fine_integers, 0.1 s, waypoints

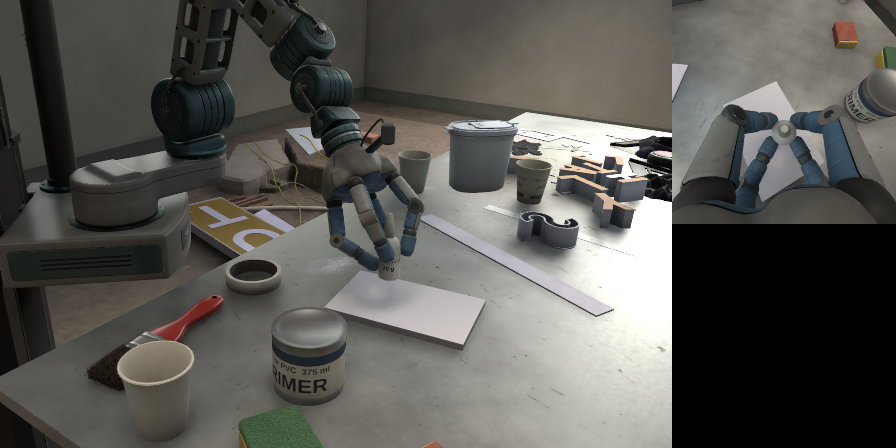R 464 -296 91, 27 -61 -75, -87 17 -46, 30, tips 0 -24 156, 24 0 156, 0 25 157, -25 0 157. Camera 248 -1027 450, 18 91 -39, 98 -18 2
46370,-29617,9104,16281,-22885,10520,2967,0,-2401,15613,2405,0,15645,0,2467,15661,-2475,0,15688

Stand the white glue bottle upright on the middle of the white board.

48006,-29528,8167,16972,-22569,10720,1500,0,-1692,15279,1259,0,15071,0,1261,15067,-1226,0,15173
